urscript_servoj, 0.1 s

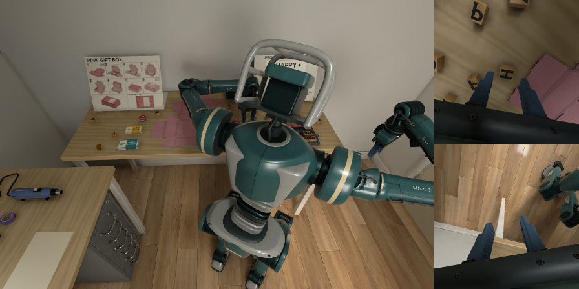R joints 120 82 -101 121 -76 104 -19, 341 -359 147, 1 0 -100, -86 50 0, 42. L joints 87 54 -84 118 -90 94 -67, 399 208 52, 0 0 -100, -76 65 0, 42. Torso joints 275. Base. Camera -465 -77 801, 60 33 -72, 47 -88 -1
servoj([2.0943, 1.4309, -1.7582, 2.1142, -1.3343, 1.8080, -0.3377]) # right
rq_move(157) # right
servoj([1.5151, 0.9359, -1.4708, 2.0520, -1.5757, 1.6389, -1.1641]) # left
rq_move(158) # left
set_torso([0.275])
set_base([0.000, 0.000, 0.0000])

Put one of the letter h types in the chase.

servoj([1.5031, 0.9365, -1.4770, 2.0523, -1.5891, 1.6280, -1.1563]) # left
rq_move(165) # left
set_base([0.000, 0.000, 0.0001])
